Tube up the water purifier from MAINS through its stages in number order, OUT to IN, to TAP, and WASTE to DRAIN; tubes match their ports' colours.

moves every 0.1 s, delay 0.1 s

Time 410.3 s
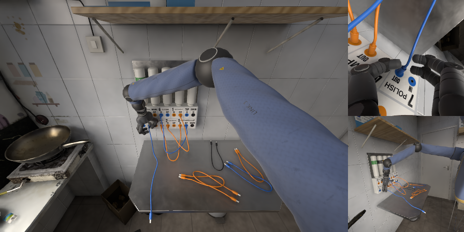C531 R454644439510594533417526451021t500478658i515523660m485521660e531521355 E507531

R500457461500499500500
R501449464499494500500e520461488
R502445468497486500500
R505454464496476500500
R507467456495468501500
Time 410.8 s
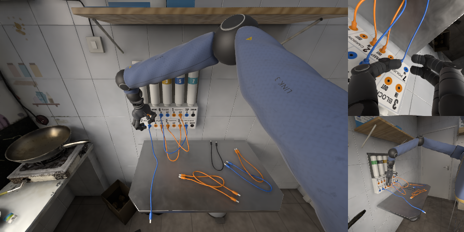C531 R454621422506594533422525442020t500478658i515521660m485521660e542502350 E507531

R510481450495465500500e551478490
R510492446494464500500e546484491
R508499445494463499500e541490492
R508501446494463499500e537494493
R507505447494463498500e530497495
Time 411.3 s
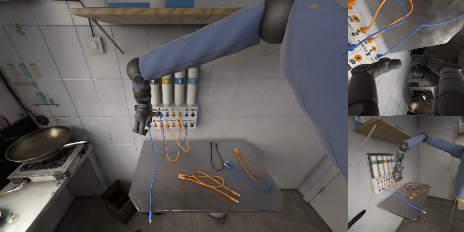C531 R458612396488596524472520406020t500478658i515521660m485521660e565489344 E507531

R507511448495463498500e523500497
R507520450495463497500e515504501
R506527454495463497500e507508504
R505533457496463497500e498510506
R505537460496463496500e491511508
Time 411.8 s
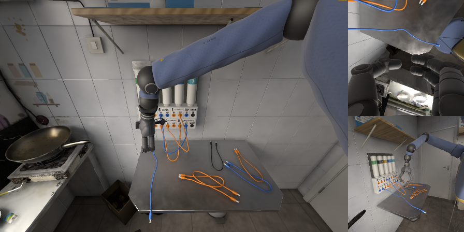C531 R462620370482598507537513408020t500478658i515521660m485521660e574488342 E507531

R505537461497463496500e484510508
R504537462498464496500e478509508
R504537462499464496500e473508507
R505537462499464496500e468508506
R506538460500465495500
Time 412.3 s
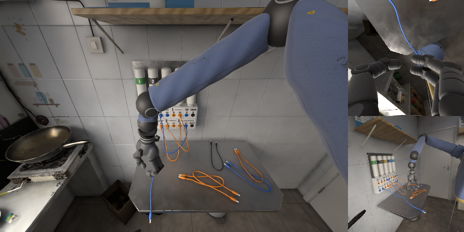C531 R465640349490599493588506452020t500478658i515521660m485521660e564492346 E507531

R505539459501467496500
R505541458501474497500
R505538460500484498500e471522509
R505530468500493499500e480520508
R503520478500498500500e488516506
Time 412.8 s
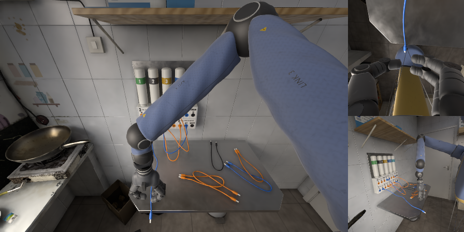C531 R469662327500600491600500502020t500478658i515521660m485521660e546499349 E507531

R501510488e496510504
R500503495
hold
hold
R497511507504501500500
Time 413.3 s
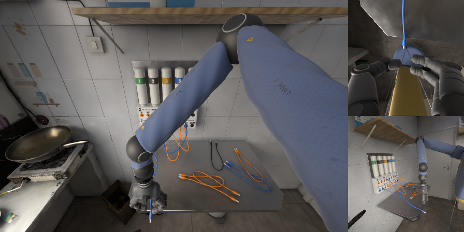C531 R469667321500600491600500504020t500478658i515521660m485521660e542503351 E507531

R496524515508501500500e493527511
R495532519511502500500e498546518
R495534520513503501500e501557520
R495536519514503501500e501563519
R495534516512502500500e502565516
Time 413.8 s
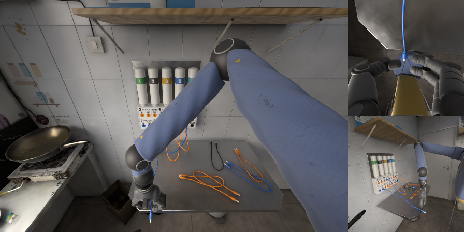C531 R468680329500600505600500501020t500478658i515521660m485521660e541520357 E507531

R496530509508501500500e506557512
R498524503e504540507
R500517500e501523503
R500511500
R499505499
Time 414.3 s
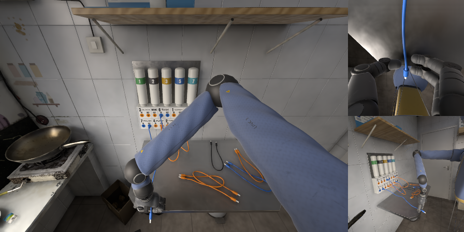C531 R467695334500599516600500499020t500478658i515521660m485521660e542544362 E507531

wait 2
Rt500499501m500501502
Rm500501503
R499501500i500499500m500501502
Rt500502499i500497499m500499501
R499501500t500503499
R499500500500500500500m500498500
R499495499i500498500
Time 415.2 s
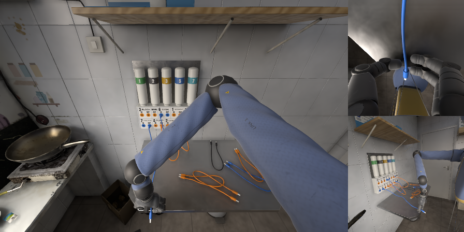C531 R467695334500599516600500499016t500480657i515519659m485520658e542544363 E507531

R499490499t500501500i500498500
R499483499t500501500m500499501
R500478499t500502500i500498500m500498501
R500476499t500503501i500496501m500497501
R499477499t500503501m500496501
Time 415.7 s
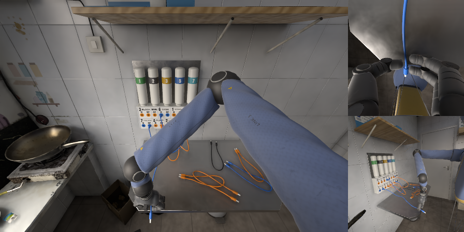C531 R467689334500599516600500499012t500482657i515516659m485518659e543540362 E507531

R499486500t500503501i500496501m500496501
Rt500503500i500495500m500495500
R499499499t500504500i500495500m500495500
R499499499t500504500i500495500m500495500
Rt500501500i500501500m500499500
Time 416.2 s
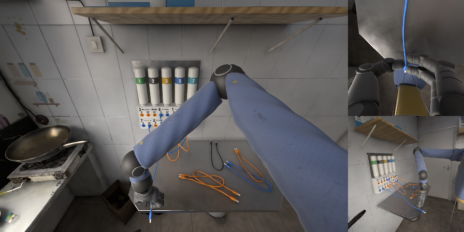C531 R467683334500599516600500499001t500487658i515510660m485511660e545535361 E507531

Rt500489500i500512500m500511500
Rt500489500
hold
hold
hold
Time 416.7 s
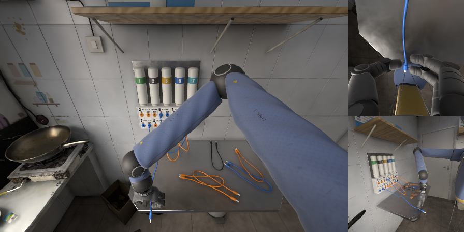C531 R467683334500599516600500499018t500479658i515519660m485520660e545535361 E507531

hold
hold
R499511505497495500500
R498522510494492500500
R499525509495494500500
R499521505
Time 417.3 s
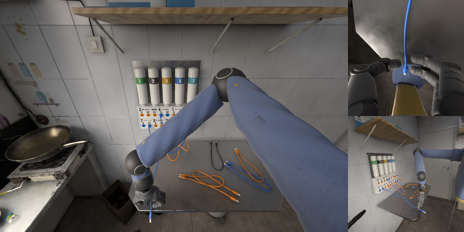C531 R467688337500599512600500505020t500478658i515520660m485521660e547539362 E507531

R499517500
R499511498
R499505499
hold
hold
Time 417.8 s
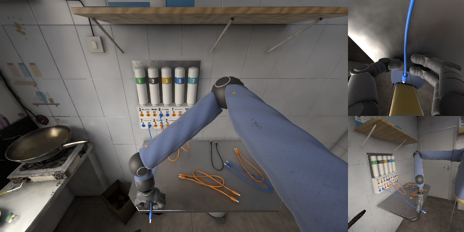C531 R467696338499600510600500507019t500478658i515520660m485520658e548546363 E507531

R499501499t500500501m500501503
R499500499t500505501i500495500m500498503
Rm500497502
Rt500505500i500495499m500496501
Rt500503500i500495500m500496501
Rt500503500i500495500
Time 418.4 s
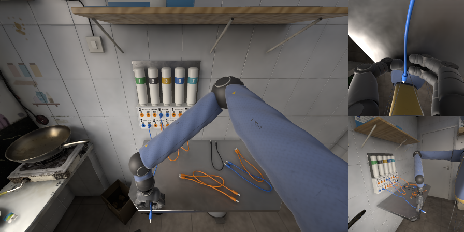C531 R467695338499600510600500507010t500483658i515516660m485516659e548545363 E507531

Rt500503500i500495500m500497501
Rt500503501i500495500m500497502
Rt500504501i500495500m500497502
Rt500504500i500494499m500496501
Rt500499500i500494499m500496501
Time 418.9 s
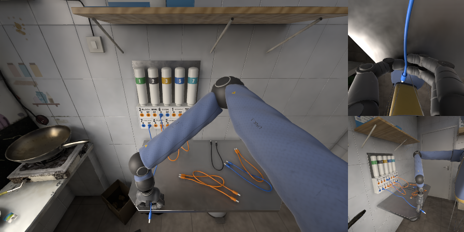C531 R467695338499600510600500507002t500487659i515510661m485513659e548545363 E507531

Ri500498498m500495500
Ri500499499
Rm500496501
Ri500499499m500496501
Rm500496501
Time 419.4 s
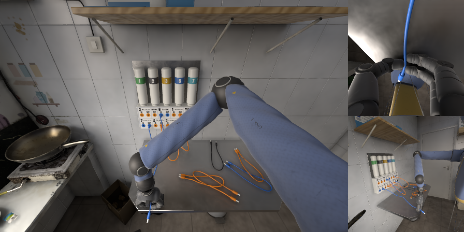C531 R467695338499600510600500507001t500485659i515509661m485509659e548545363 E507531

Rm500495501
Rt500502499i500498499m500499500
Rt500504498i500496498m500499499
Rt500505498m500498499
R499496499t500505498i500496498
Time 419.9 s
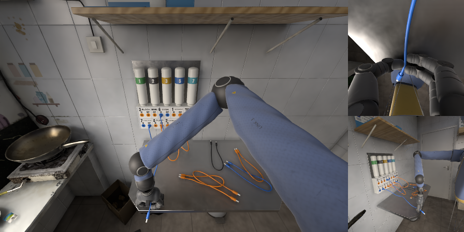C531 R467695338499600510600500507001t500485659i515509661m485508659e548545363 E507531

R499491499
R499483499i500496498
R499478499e504481498
R500476499
R500477499
